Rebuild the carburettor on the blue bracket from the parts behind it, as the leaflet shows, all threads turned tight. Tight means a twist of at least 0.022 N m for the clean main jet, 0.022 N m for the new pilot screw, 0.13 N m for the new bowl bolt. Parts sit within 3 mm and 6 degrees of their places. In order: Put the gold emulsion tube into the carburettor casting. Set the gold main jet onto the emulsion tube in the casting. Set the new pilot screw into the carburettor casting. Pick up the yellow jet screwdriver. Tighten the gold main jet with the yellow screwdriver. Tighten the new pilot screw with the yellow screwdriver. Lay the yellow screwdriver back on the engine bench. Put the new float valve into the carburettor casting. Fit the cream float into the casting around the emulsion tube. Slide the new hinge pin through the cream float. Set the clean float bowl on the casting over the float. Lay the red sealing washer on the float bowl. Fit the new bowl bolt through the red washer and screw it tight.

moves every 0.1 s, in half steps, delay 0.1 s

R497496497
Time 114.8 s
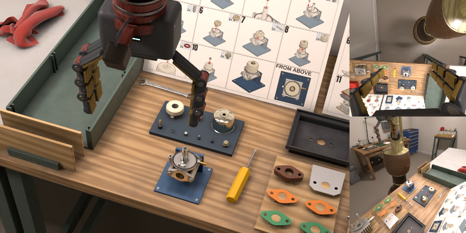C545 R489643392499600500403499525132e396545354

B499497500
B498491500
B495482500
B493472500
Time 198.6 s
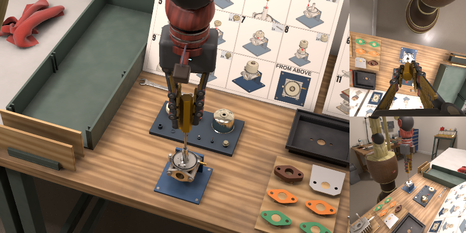C545 R506687434500600500401500513021e458558361

R499498502
hold
R499496502
R499496502
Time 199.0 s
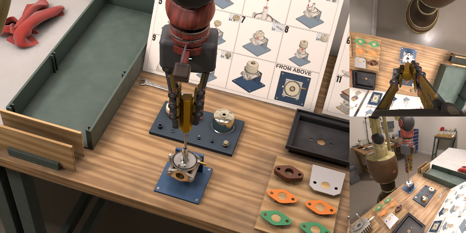C545 R506687434500600499401500513021e459559362

hold
hold
R500498497
hold
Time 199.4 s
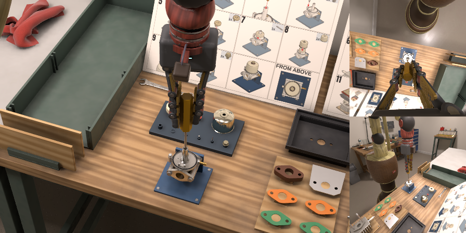C545 R506687435500600499401500513021e459559362

R498498496
hold
hold
hold
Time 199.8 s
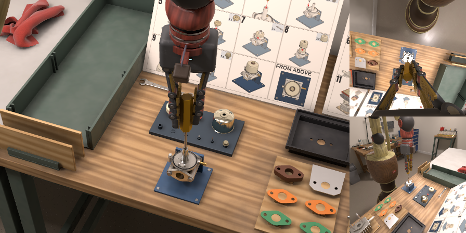C545 R506687434500600500401500513021e459558361

R498498499500514500500
R498498499500532500500
R498498499500554500500
R498498499503572500500
R498498499503588500500
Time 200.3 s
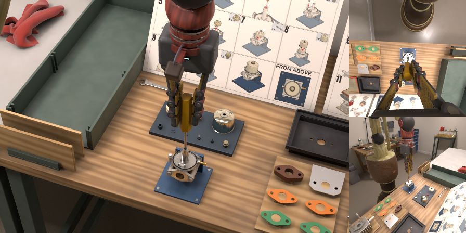C545 R506687434500600499406500533021e459559362

R500498497503598500500
R498498499502604501500
R498498499502606501500
R498498499500606500500
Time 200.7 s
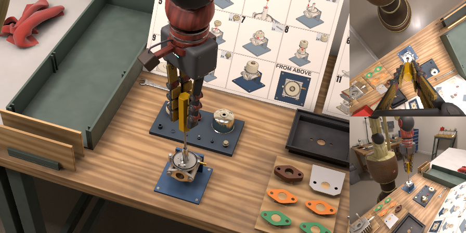C545 R506687434500600500446500584021e459559361

R500498497500606500500
R500498497503606500500
R500498497503604500500
R498498499500588500500
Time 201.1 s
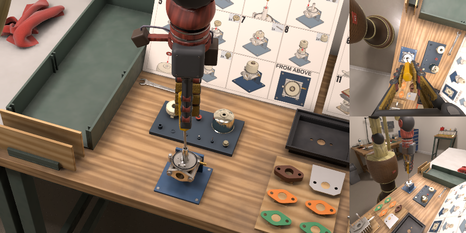C545 R506687435500600500518500598021e459559361

R498498499500568500500
R498498499500538500500
hold
hold
